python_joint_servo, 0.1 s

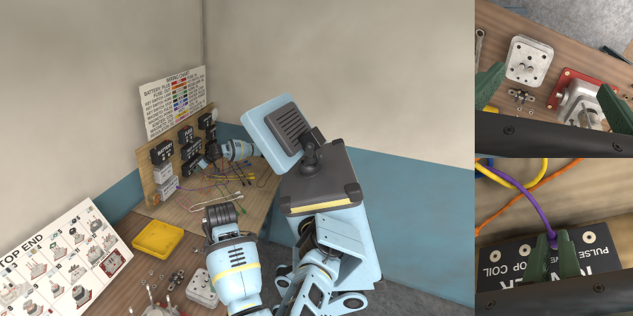R joints 90 50 -62 85 46 -65 45, 690 -379 49, 63 -10 -77, 16 99 0, 11. L joints 131 75 -74 130 113 -110 60, 340 335 229, 0 0 -100, -1 100 0, 110. Torso joints 410. Base. Camera 225 748 870, 16 -84 -52, -98 -21 4
right.servo_j([1.567, 0.867, -1.089, 1.486, 0.800, -1.138, 0.784])
right.gripper.move(0.011)
left.servo_j([2.281, 1.310, -1.293, 2.266, 1.969, -1.919, 1.044])
left.gripper.move(0.110)
torso.move(0.410)
base.move(0.000, 0.000, 0.000)

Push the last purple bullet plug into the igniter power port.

right.servo_j([1.566, 0.870, -1.088, 1.494, 0.807, -1.148, 0.786])
right.gripper.move(0.026)
left.servo_j([2.281, 1.312, -1.293, 2.268, 1.970, -1.919, 1.044])
